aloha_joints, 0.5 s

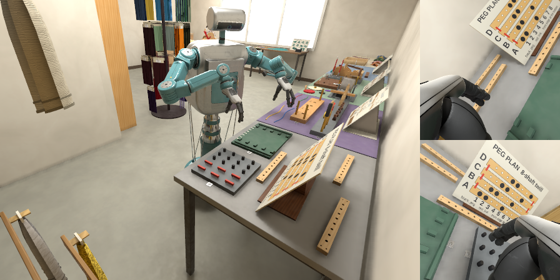R joints 66 45 -59 132 -139 100 -110, 449 -164 170, 0 0 -100, 100 1 0, 96, tips 15 -12 123, 24 104 125, 6 106 125. L joints 65 45 -53 131 44 -101 65, 459 180 192, 0 0 -100, -100 0 0, 96, tips 15 12 123, 21 -106 124, 4 -106 125. Torso joints 307. Base. Camera 1218 -803 595, -72 47 -50, 53 85 4
[1.133, 0.787, -0.922, 2.289, 0.769, -1.770, 1.137, 1.00, 0.015, 0.012, 0.123, 0.021, -0.106, 0.124, 0.004, -0.106, 0.125, 1.147, 0.778, -1.037, 2.310, -2.424, 1.738, -1.925, 1.00, 0.015, -0.012, 0.123, 0.024, 0.104, 0.125, 0.006, 0.106, 0.125, 0.307, 0.000, 0.000, 0.000]

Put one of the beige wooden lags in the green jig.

[1.133, 0.787, -0.922, 2.289, 0.769, -1.770, 1.137, 1.00, 0.015, 0.012, 0.123, 0.021, -0.106, 0.124, 0.004, -0.106, 0.125, 1.192, 0.628, -1.148, 1.945, -2.514, 1.528, -2.152, 0.67, 0.015, 0.003, 0.125, 0.024, 0.080, 0.126, 0.006, 0.083, 0.125, 0.307, 0.000, 0.000, 0.000]
